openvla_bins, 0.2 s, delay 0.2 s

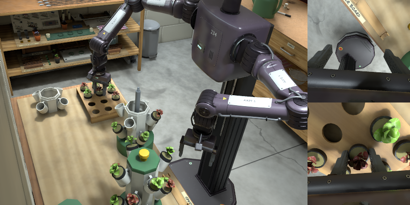R -290 -56 1771, -8 78 62, -94 -27 22, 43. L 164 216 1285, -8 78 62, -94 -27 22, 110. Base. Camera 1138, 8 -78 -62

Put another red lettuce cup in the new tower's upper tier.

130 116 118 128 128 128 89 128 128 128 128 128 128 254 128 128 128
